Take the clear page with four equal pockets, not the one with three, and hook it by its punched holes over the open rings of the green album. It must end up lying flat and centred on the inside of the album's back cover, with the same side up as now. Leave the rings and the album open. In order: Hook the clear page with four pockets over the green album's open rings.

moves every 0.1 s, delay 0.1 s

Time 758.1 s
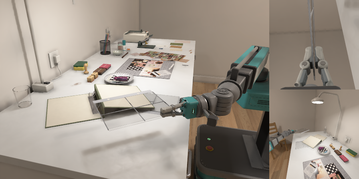C525 R518579388403500475500600499001e579579419

R458500516499519500500
R458500516499518500500
R459500515498518500500
R458500516497518500500
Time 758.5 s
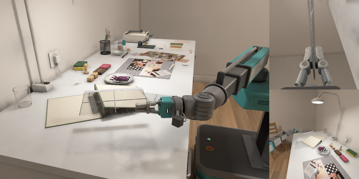C525 R500579395400500503500600497001e563579411

R459500515498518500500
R459500516498518500500
R460501514497518500500
R460500515497518501500
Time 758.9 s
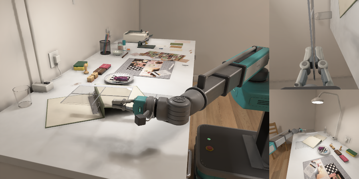C525 R481579401404501530499600493001e543579404

R462500514497518501500
R462500515497518501500
R463500514497518502500
R464500513496517502500
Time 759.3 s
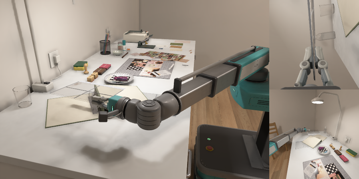C525 R464580408416501554495599489001e521579397

R465500513496517502500
R466500513497518503500
R467500512497518503500
R469501511496517504500
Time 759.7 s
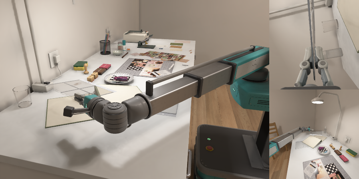C525 R449580413433502574487598486001e498579392

R469500512496517504500
R472500511497517504500
R472501511497517505500
R474501509497516505500
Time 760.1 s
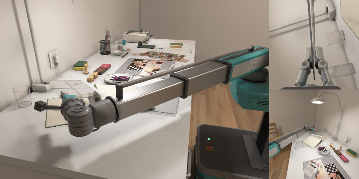C525 R435580418455503589477596486001e475579389

R476501508497516505500
R481500507498513505500
R487500505499509504500
R494499503499505502500
